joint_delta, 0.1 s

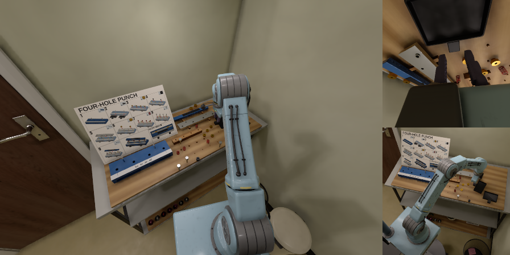R joints 6 47 -11 79 -7 64 48, 653 -128 62, 0 0 -100, -100 -9 0, 32. Torso joints 472. Head -12 45. Camera 20 168 642, 69 -14 -71, -20 -98 0

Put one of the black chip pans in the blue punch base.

R498502498503504495509500 E500500
